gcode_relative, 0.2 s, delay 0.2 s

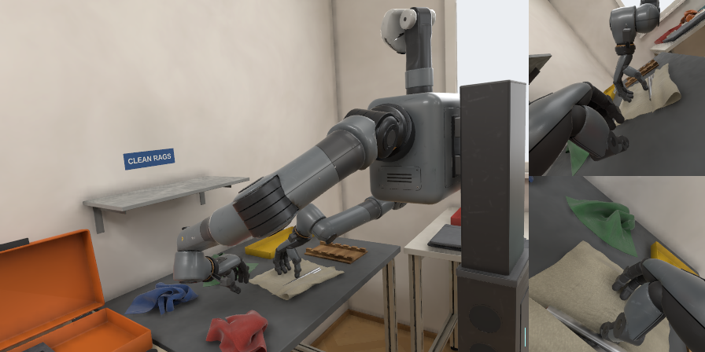R 470 61 18, -4 0 -100, 100 -5 -4, 51, tips 17 12 123, 27 83 125, 6 77 125, -15 77 121. L 466 282 61, 12 -46 -88, -22 85 -48, 19, tips 16 -29 124, 25 -65 124, 6 -65 124, -14 -65 121. Base. Camera -297 928 502, 69 -71 -13, -72 -69 -8

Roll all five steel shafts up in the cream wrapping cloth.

T1 G91 G1 X-1.4 Y0.1 Z-0.1 A0.0 B0.0 C0.0 S66.9
T1 M100 (index) -0.7 -1.8 0.8
T1 M100 (middle) 0.0 1.5 -0.1
T2 G91 G1 X0.0 Y0.0 Z0.0 A0.0 B0.0 C0.0 S19.8
